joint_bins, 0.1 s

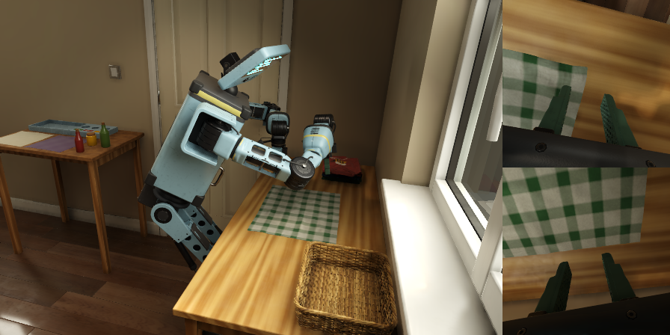R joints 93 12 -56 93 54 -116 73, 541 -64 936, 16 -5 -99, 20 98 -2, 39. L joints 102 39 -89 132 76 -92 75, 346 130 856, 0 0 -100, 31 95 0, 38. Torso joints 402. Base. Camera 140 -1502 1508, 5 93 -37, 100 -4 3

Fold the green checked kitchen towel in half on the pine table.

129 128 128 129 129 128 129 91 130 128 129 129 130 127 129 88 125 128 128 128
